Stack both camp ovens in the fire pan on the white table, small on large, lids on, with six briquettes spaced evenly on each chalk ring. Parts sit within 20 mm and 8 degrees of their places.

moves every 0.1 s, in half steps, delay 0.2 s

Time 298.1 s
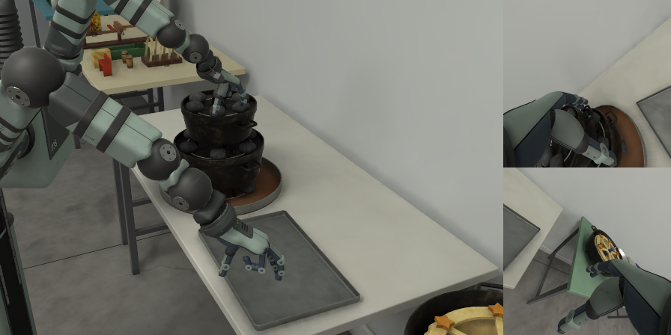C528 R505661461501600501600499499081t512490603i520588605m505589605r491534556e421571460 L489644610500600501429500430081t512510603i520411604m506410605r492466555e412553589

hold
hold
hold
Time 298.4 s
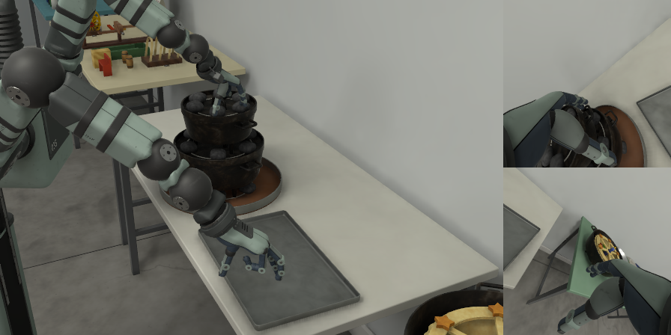C528 R505661461501600501600499499081t512490603i520588605m505589605r491534556e421571460 L489644611500600501429500430081t512510603i520411604m506410605r492466555e412553590

hold
hold
hold
hold
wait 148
done
